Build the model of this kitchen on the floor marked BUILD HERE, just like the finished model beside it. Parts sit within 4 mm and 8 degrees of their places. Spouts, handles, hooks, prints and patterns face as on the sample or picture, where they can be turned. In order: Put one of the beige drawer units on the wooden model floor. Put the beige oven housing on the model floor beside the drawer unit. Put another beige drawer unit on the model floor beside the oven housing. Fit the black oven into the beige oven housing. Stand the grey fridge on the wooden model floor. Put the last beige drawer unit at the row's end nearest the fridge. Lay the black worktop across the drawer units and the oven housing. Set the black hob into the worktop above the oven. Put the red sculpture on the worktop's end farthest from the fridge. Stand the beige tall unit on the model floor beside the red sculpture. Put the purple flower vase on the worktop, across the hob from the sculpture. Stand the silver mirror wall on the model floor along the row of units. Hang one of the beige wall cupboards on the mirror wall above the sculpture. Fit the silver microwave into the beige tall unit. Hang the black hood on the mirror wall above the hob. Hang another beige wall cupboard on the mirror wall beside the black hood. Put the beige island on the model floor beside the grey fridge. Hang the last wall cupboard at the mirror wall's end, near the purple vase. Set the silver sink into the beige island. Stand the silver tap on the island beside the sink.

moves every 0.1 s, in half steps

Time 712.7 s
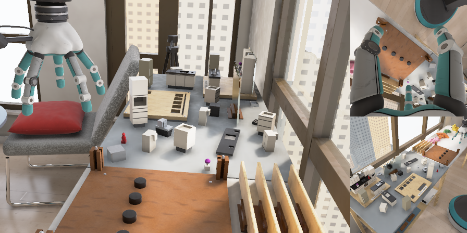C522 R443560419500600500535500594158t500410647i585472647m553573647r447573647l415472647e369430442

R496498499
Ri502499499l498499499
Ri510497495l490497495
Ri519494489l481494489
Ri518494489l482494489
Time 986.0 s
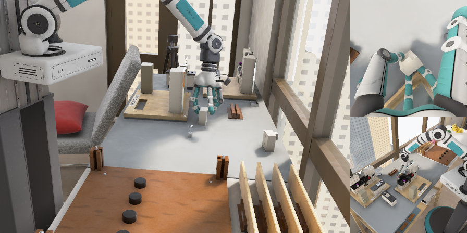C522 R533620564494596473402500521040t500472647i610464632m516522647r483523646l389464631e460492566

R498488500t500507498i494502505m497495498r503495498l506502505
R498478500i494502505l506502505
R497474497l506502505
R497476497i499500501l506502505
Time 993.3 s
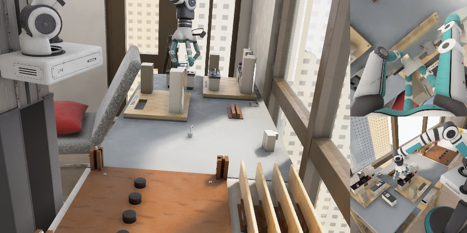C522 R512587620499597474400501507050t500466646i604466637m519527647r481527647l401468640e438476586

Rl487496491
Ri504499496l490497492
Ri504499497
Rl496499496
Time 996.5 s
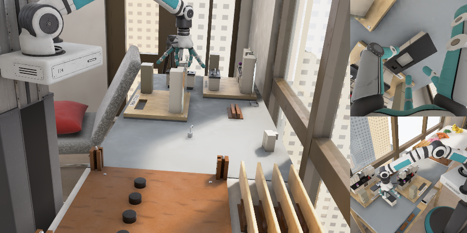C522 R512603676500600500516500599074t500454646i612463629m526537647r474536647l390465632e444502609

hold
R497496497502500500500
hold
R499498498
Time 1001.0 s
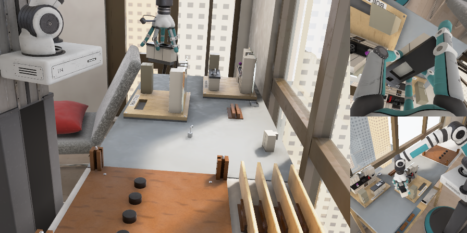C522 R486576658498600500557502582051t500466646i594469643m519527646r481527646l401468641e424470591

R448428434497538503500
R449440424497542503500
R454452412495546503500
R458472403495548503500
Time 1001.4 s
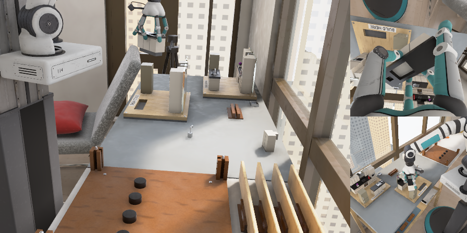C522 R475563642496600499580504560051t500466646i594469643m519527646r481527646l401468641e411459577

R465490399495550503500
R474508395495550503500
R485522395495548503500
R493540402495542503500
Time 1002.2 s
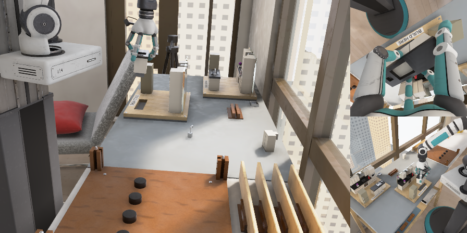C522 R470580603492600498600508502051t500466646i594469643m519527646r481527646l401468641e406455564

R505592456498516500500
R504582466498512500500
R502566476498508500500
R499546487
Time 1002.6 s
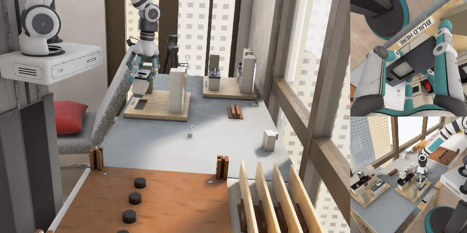C522 R471598596491600497599509493051t500466646i594469643m519527646r481527646l401468641e417459568

R497528495
R498512500
R498502500
hold
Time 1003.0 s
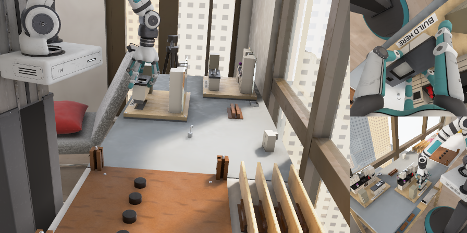C522 R471603595491600497599509492051t500466646i594469643m519527646r481527646l401468641e420460569

hold
hold
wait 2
R499508498502502500500
R499518498
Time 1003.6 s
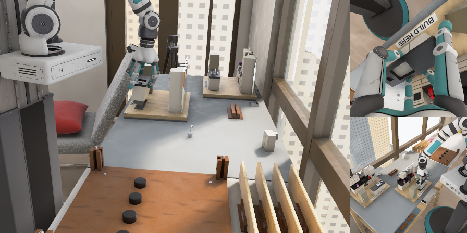C522 R471604595491600498599509492051t500466646i594469643m519527646r481527646l401468641e421460569

R499518498
R498512500
R498508500
R498506500
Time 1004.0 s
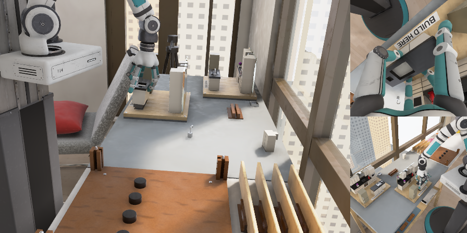C522 R471608595491600498599509492051t500466646i594469643m519527646r481527646l401468641e423462570

R500502500
R502500500
R501498502500500498500
R498498501501500494500
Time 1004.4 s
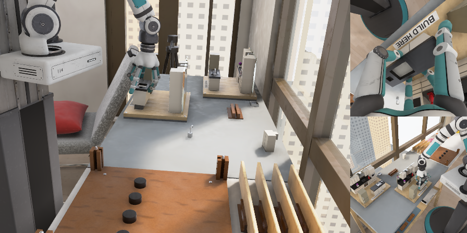C522 R471608596492600498599508492051t500466646i594469643m520527646r481527646l401468641e424462571

R494500499504500491500
R491502496504500491500
R489502495502500490500
R490502498502500490500
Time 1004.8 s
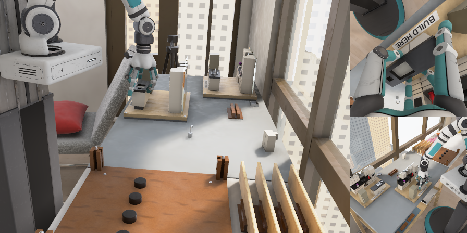C522 R470609595499600500600501492051t500466646i594469643m520526646r481527646l401468641e422461570

R494504499
R497506497500500498500
R499508498
R499506498
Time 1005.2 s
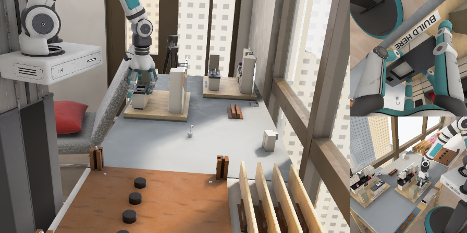C522 R470611595500600501600500492051t500466646i594469643m520526646r481527646l401468641e422461570

hold
hold
hold
R498500500t500505499i503499498m498496499r501496499l499500500
Rt500499500i501500500m499500500r500499500
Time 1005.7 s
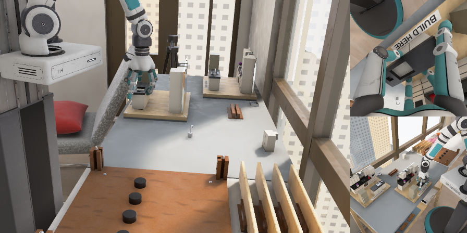C522 R470612595500600501600500492051t500465647i594469644m520527646r481527646l401468641e423461571

Rm500501500r500501500
R499498498m501501500r499501500
Rt500500499r499501500l501500501
Rt500499500m502501500r499501500l500500501
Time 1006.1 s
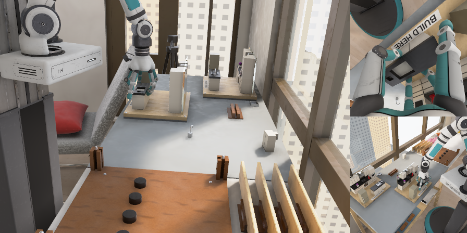C522 R470612595500600501600500492055t500463646i595469643m520528646r480528646l401468641e423462571

Rt500495500i504499497m504505500r496504500l497499498
Rt500492500i510497493m505506500r495506500l493498494
Rt500494500i513496491l494498496
Rt500498500i513496490m502503500l490497492
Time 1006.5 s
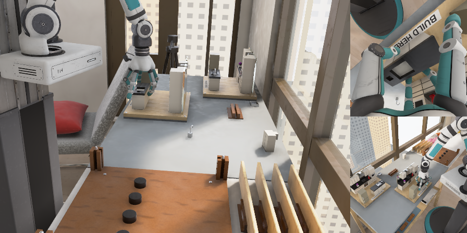C522 R470612595500600501600500492068t500456646i605466636m525533646r476534646l397467638e423462571

Ri507498494
Rl495498496
Ri504499496l495498496
hold
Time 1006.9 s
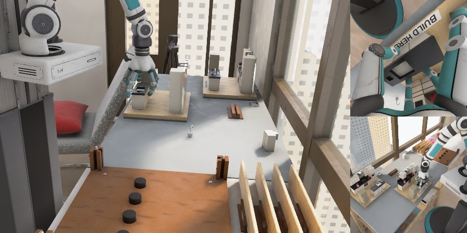C522 R470612595500600501600500492069t500457646i610464631m525534646r475535646l390464632e423462571

Ri503499497l497499497
hold
Rl498499498
Rl497499497
hold
R498492500l498500498
R498484500
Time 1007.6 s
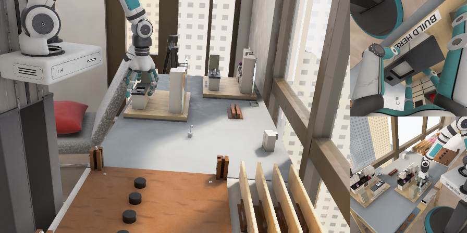C522 R470611595500600501600500492069t500457646i613464629m525534646r475535646l388464630e422461571

R498468493500504500500
R498452483500508500500
R496454456498520500500t500503500m498497500r502497500l498499498
R498468423496536499500t500505500m497497500r502496500
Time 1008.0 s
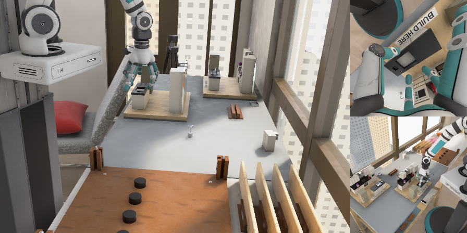C522 R470603591501600500599499484068t500458646i613464629m525534646r475534646l389464631e415458566

R503482404496548499500r502496500
R506488399494554499500i499500501m498498499
R511490398494554499500i500499500m500499500r501500500
R515492399494554499500t500502500i500500501m499498500r501499500
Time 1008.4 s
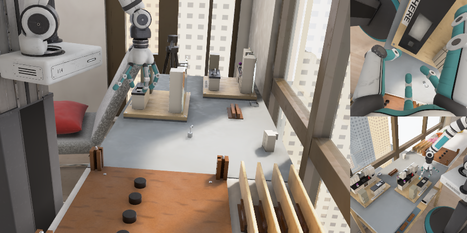C522 R471600570501600497586498449060t500462646i612463629m522531646r477531646l388464630e411456558

R520492402495554497500t500500501i501500500m500500501r501500500
R525492405493554496500t500500501
R531492407493556496500t500499500
R537492410493556496500
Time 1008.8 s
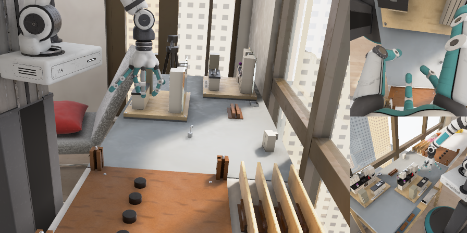C522 R477598549501600493558494419059t500462647i613464629m522531647r478531646l388464630e413456553

R540492413493554494500
R543492416493554494500
R549492419496554493500
R555492421494554492500
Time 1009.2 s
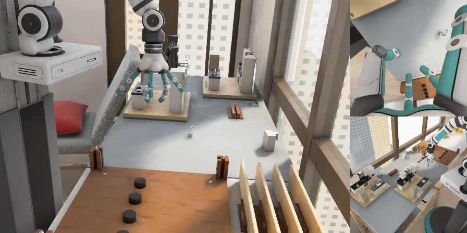C522 R486597530501599489520489403060t500462647i613464629m522531647r478531646l388464630e419458548

R560492424494554492500
R563494427494554492500
R567496430494552490500
R570498433494552490500
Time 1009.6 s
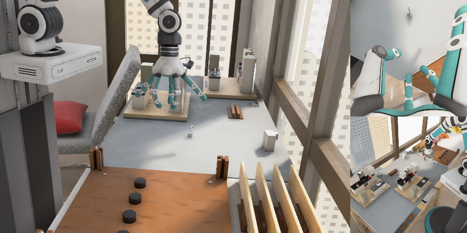C522 R500596514501599485479486403060t500462647i613464629m522531647r478531646l388464630e428463542

R574506436494552490500
R577516439494552490500
R573524448497546489500
R561532460496536491500
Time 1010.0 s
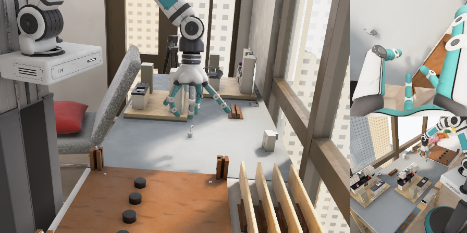C522 R517599501501598481443485419060t500462647i613464629m522531647r478531646l388464630e441472536

R544530472498526493500
R527520484497516495500
R513508491499508496500
R503502497
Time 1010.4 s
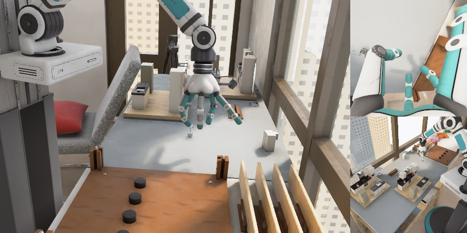C522 R524604497501598480432486428060t500462647i613464629m522531647r478531646l388464630e447479533

hold
hold
B501503500
B502511500
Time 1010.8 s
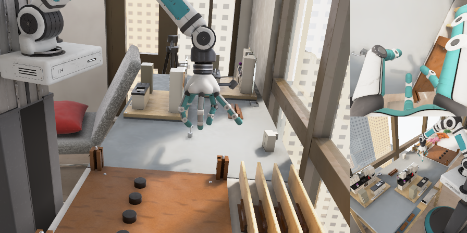C522 R524604497502598480432487428060t500462647i613464629m522531647r478531646l388464630e448479534

B504523500
B507536500
B509547500
B510555500
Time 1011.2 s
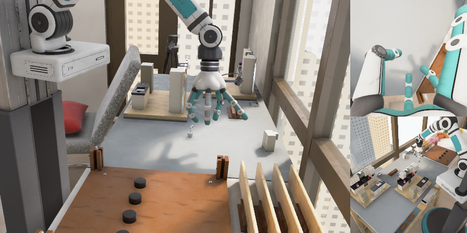C522 R532604509502598480432487428060t500462647i613464629m522531647r478531646l388464630e455479546

B511560500
B512562500
B512562500
B511560500
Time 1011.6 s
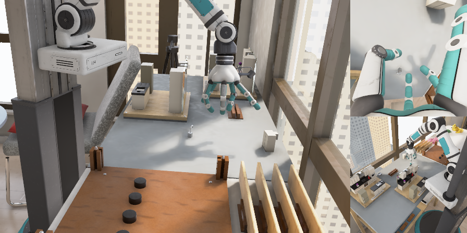C522 R547604532502598480432487428060t500462647i613464629m522531647r478531646l388464630e470479569

B510556500
R496498499 B509549500
B507539500
B505528500
